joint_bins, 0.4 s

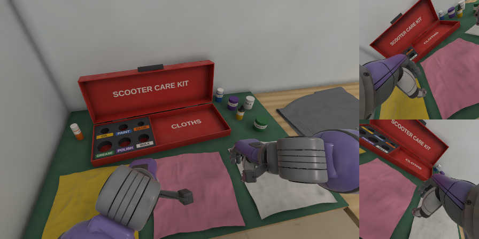R joints 132 31 -76 105 -120 101 -99, 581 -79 103, 0 0 -100, 97 -24 0, 41, tips 15 20 124, 21 75 125, 4 76 125, -12 77 122. L joints 120 44 -60 97 66 -85 33, 621 166 104, -1 0 -100, -97 24 1, 41, tips 15 -20 124, 21 -75 125, 4 -76 125, -12 -77 122. Torso joints 246. Base. Camera 396 188 550, 67 -30 -68, -40 -92 0

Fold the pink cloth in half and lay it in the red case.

115 117 116 118 111 118 139 116 128 128 128 128 128 128 128 128 128 128 128 128 118 116 114 114 115 149 127 117 128 128 128 128 128 128 128 128 128 128 128 128 127 128 128 128
